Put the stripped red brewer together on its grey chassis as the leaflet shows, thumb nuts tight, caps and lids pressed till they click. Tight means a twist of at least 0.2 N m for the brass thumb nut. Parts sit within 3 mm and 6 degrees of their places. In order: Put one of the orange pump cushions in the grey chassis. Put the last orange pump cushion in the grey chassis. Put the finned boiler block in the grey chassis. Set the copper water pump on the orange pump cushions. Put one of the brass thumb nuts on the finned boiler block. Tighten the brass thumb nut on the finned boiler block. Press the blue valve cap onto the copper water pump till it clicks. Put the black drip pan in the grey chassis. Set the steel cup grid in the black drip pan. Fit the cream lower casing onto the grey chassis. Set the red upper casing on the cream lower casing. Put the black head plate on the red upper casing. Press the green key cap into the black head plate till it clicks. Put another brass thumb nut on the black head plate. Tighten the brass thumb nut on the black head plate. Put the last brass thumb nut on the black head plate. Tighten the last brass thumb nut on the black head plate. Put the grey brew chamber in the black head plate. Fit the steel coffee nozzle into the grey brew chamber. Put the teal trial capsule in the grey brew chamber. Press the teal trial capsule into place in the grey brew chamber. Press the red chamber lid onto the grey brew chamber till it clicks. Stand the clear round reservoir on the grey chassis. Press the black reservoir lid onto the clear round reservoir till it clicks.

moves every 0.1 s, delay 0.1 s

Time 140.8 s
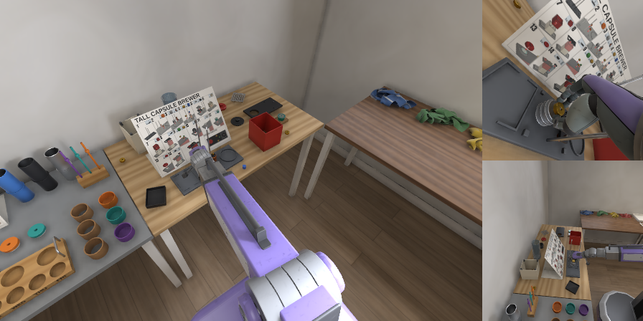C549 R456709426515595526448485584024t515528622i524567623m506567623r492532578l482532570e476657369

R499500500500527500500t501509498i500498500m500494499r500499496l501499498
R498499501500538500500t502512497i499496499m500492498l501499496
R498499502500546500500i499495499r500499496l502499496
R498499503501549500500t503511497i499494499m499491498r500499496l502499496
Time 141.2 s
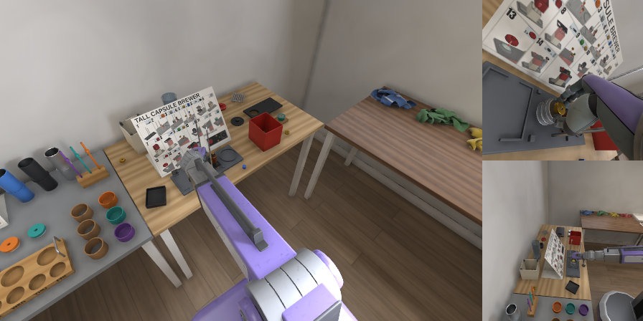C549 R455709426525596517489486598022t514530622i524567623m507566623r492531576l483531567e460657371

R499499503501550499500t503512496r500499496l501499496
R499499503500550499500t504513496i499496499m499493498r500499496l501499496
R500499503500550499500r500499496l501500496
R500499503500548499500r500499496
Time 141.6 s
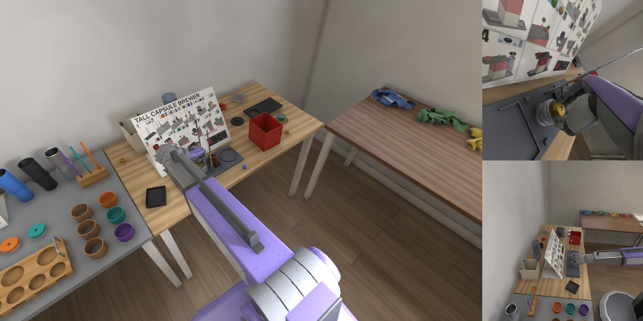C549 R455709426529596497557485581021t513529622i523566623m506564623r492530571l484530562e441658386

R501499503500543499500t505513496r500499496l500500498
R500499503499526499500t505513496r500499496l500500498
hold
Rr500500496l500501499
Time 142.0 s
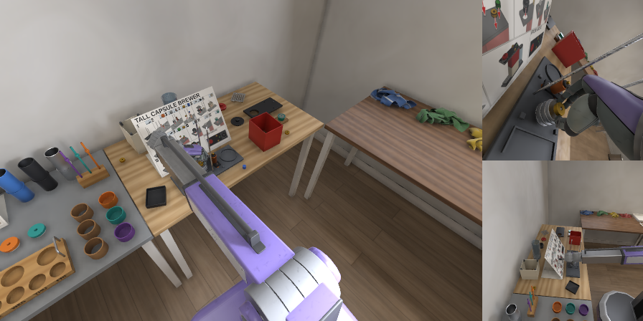C549 R455709426525595483588485545020t509529622i523566622m506564623r492528567l483530559e434659399

hold
Rt507512497
Rt506507498i500499500m500498498r499500503l500500502
R500499502t506499500i500503501m501504500r499501506l500501509
Rt506495501i501505501m501507500r499504508l500500508
R500499501500496500500t505495500r500503509l499502510
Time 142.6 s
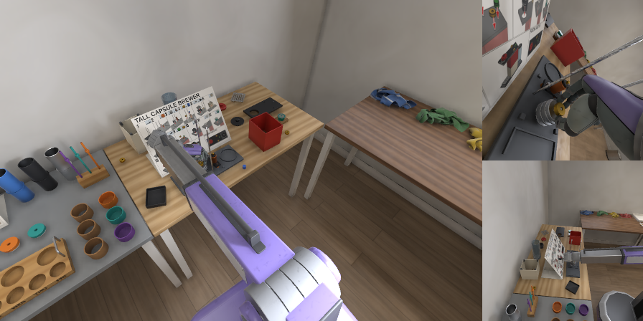C549 R455709427526595483588485545023t511529622i523567623m506566623r492529569l483531560e434659400

R500500499500484500500t503495500
R500500497500471501500l500501505
R501499496500460501500
R501498495501459500500t500499500
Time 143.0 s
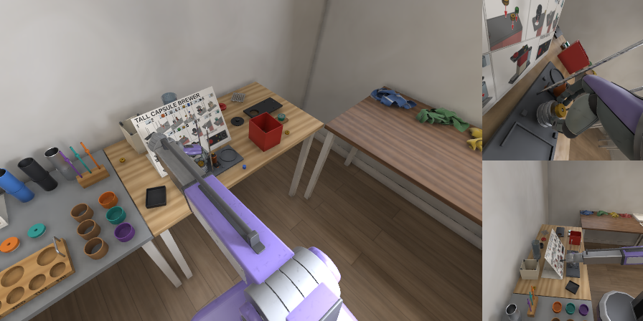C549 R455709427529595490571485569033t516523622i524571623m507571623r492532578l482532570e439659388

R501498496501475500500t499500500
R501499498501490500500t499501500
R501500500
Rt499501500
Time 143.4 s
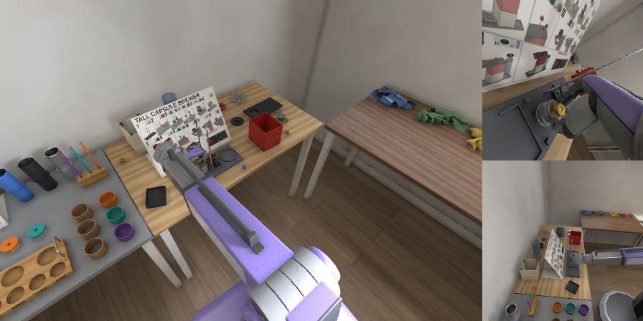C549 R455709426531595500546485587033t516523622i524571623m507571623r492532578l482532571e444658381

Rt499502500i500495500m500497500
Rt500505500i500492500m500494500
R501499500500501501500t500508500i500491499m500491500
Rt500510500i499493499m500494500
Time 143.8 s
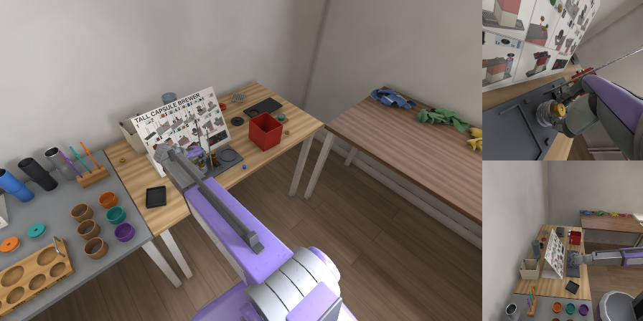C549 R455709426531595501546484587025t515526622i524565623m507567623r492532578l482532571e444658381

Rt501505498i499495499m499497498
Rt502520492i498488497m499490495r500499496l501500497
R501500499500501500500t505532484i497481494m499482491l502499496
Rt506537481i496478493m499481491r500499496
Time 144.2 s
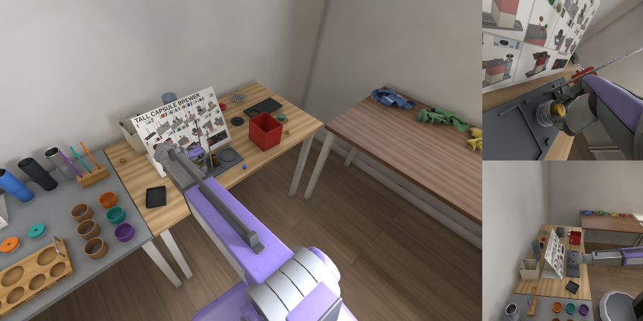C549 R455709426530595500547485587021t514528622i525563623m506566623r492531576l482532569e444658381

R501500500500502500500t506538480i495478492m499479490r500499496l502499496
R501499500500505499500r500499496l501499496
R502499500501508499500r500499496l501499496
R502499500501512500500r500499496l501499496
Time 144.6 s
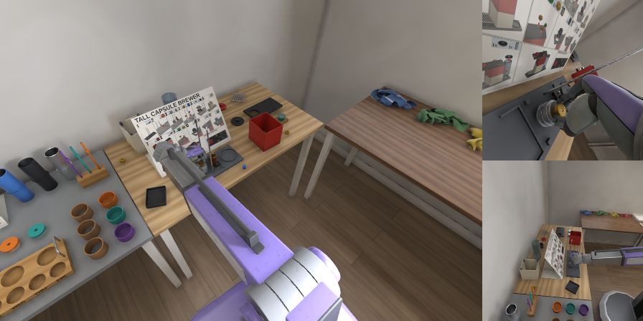C549 R455709426530595498552486584020t512529622i521563623m508565623r492530572l483530563e442658383

R502499499501516500500i500478493m498480491r500499496l501500497
R502499499500518499500t510537481r500499496
R501499500500518499500i498480493r500499496l500501498
R500499501500518500500t510535482i495483494m496481491r500499496
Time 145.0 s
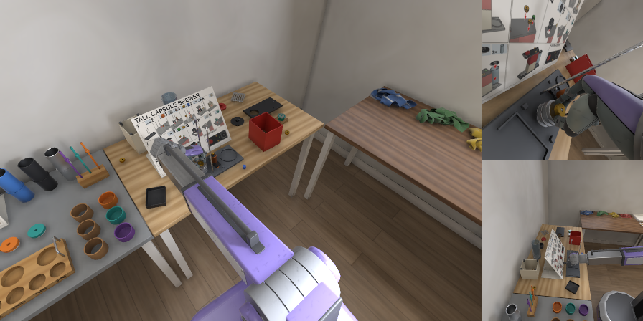C549 R455709426529595491569485571018t511529622i527560622m509565623r492529568l484530559e438659390

R501499500501518500500t511529486i495488496m496485493r500500496l500501498
R501499500501517500500t513527488i496489497m498486494
R501498500500515500500t514533484i495484495m500484493
R501499500500509499500t515534482i495482494m500483492r499500498
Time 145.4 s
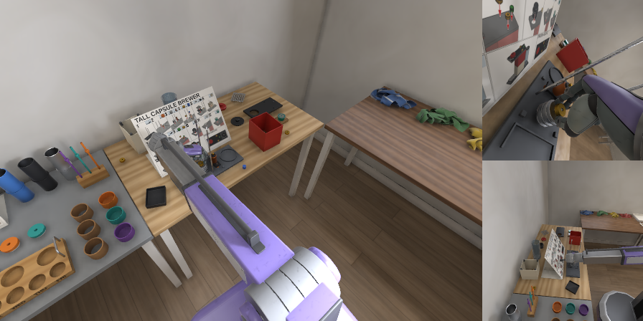C549 R455709427526595486583485553018t509530621i525561623m505564622r492528565l483531557e435659396

Rt515531485i496483495m499483493
R501500499500501500500t513527488i496484495m499484493
Rt513526488
Rt513525489i496484495m500485494
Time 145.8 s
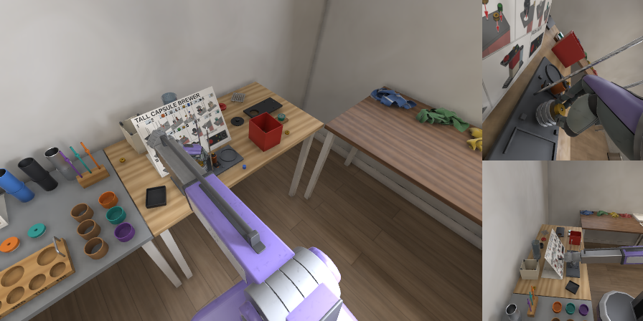C549 R455709427525595484587485547017t511531621i524562623m505565623r492528564l483531557e434659399

Rt509517494i498489497m501491496
Rt502504499i500497499m500498499r500500499
Rt499500500i501500500m500501500r501500500
Rt500499500i500501500r499500500
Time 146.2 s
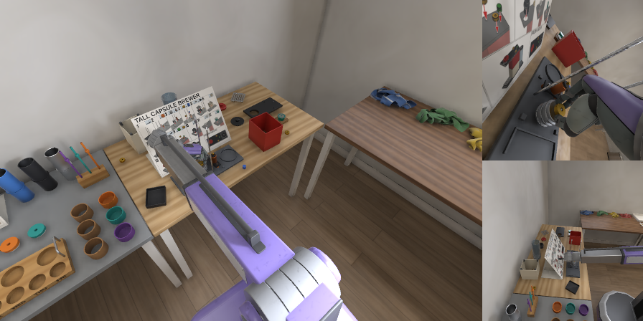C549 R455709427525595483587485547019t511530621i525563623m505566623r492528564l483531557e434659399

R501500500500499500500m500500499r499500500
Rt501499500i499500500m500500499
R501500499500495500500t501496500i499503500m500503500
R501500498500485500500t503492501i499508500m500507500r500500503l500500505
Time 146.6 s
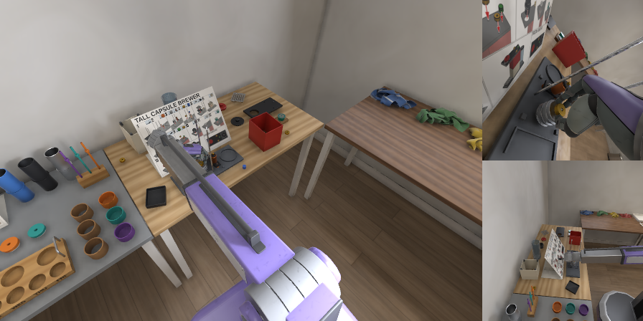C549 R455709427526595484586485549023t511528621i524565623m505568623r492528565l483531557e434659398

R501499497500472500500t504493501i499509500m501507500r500501506
R501498497501460500500t503497501i500504500m501503500l500501509
R500498496501459500500t501500501m501499500r500503506l500501506
R500498497501474500500i500498500m501497500r500502505
